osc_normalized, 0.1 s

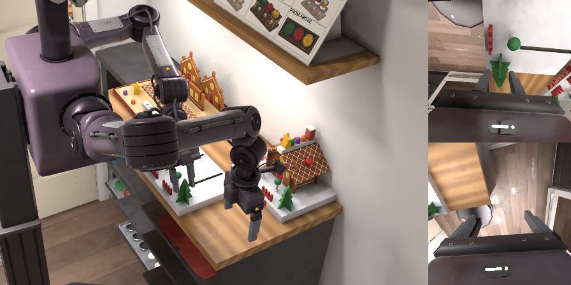R 363 -400 191, 0 0 -100, 0 -100 0, 110. L 349 -112 78, 3 -33 -94, 100 9 0, 41. Base. Camera -205 -1249 1169, 40 70 -59, 89 -45 6

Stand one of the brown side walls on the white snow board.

[0.000, 0.000, 0.000, 0.000, 0.000, 0.000, -1.00, 0.003, 0.014, 0.055, 0.000, 0.000, 0.000, 0.25, 0.000, 0.000, 0.000]
